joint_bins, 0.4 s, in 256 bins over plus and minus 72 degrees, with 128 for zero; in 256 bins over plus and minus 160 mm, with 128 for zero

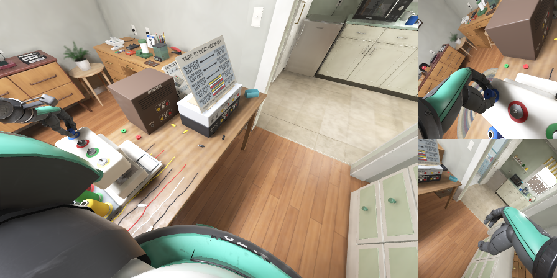R joints 93 113 -47 128 103 -80 20, 314 -398 544, 14 0 -99, 99 0 14, 44, tips 16 17 125, 24 76 125, 6 76 125, -10 40 66, -21 39 59. L joints 49 128 -81 109 81 -26 38, 251 656 264, -2 1 -100, -77 -64 1, 19, tips 17 -29 124, 24 -61 125, 6 -65 125, -10 -41 57, -21 -40 52. Torso joints 333. Base. Head 20 48. Camera 93 26 644, 59 23 -77, 34 -94 -2

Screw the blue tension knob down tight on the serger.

128 128 129 128 128 127 128 117 128 128 128 128 128 128 128 128 128 128 128 128 128 128 128 165 124 111 112 181 108 25 13 127 128 128 128 128 128 128 128 128 128 126 127 128 127 127 127 128 128 128 128 128
